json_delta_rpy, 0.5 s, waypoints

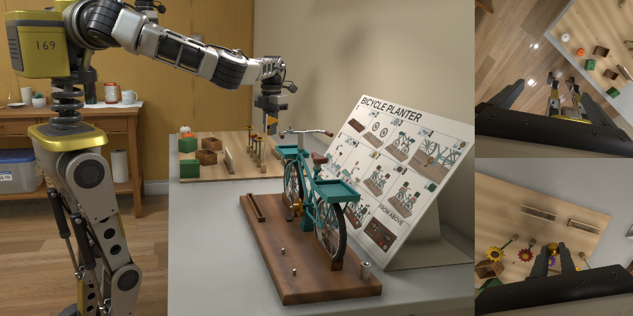R 536 -289 119, 1 0 -100, -1 -100 0, 21. L 354 197 381, 0 0 -100, 0 -100 0, 110. Base. Camera -334 -1144 404, 62 73 -30, 76 -65 1

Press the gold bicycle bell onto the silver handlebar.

{"right": {"position": {"x": -13.4, "y": -15.6, "z": 27.1}, "rotation": {"roll": 0.0, "pitch": 0.1, "yaw": 0.0}, "grip": 0.00}, "left": {"position": {"x": 0.1, "y": -0.1, "z": 0.1}}}
